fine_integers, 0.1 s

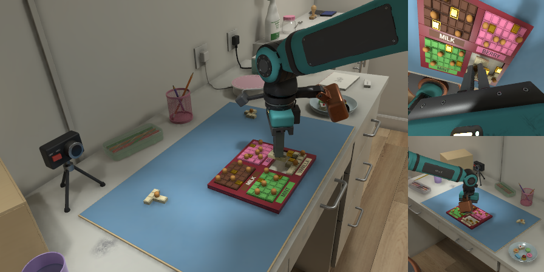R 598 -196 70, 0 0 -100, 61 -80 0, 10. Camera 261 430 527, 59 -64 -50, -77 -64 -9
59751,-19601,7000,29733,10026,-45,956

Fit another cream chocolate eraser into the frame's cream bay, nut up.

59274,-18732,6828,29600,10623,41,10
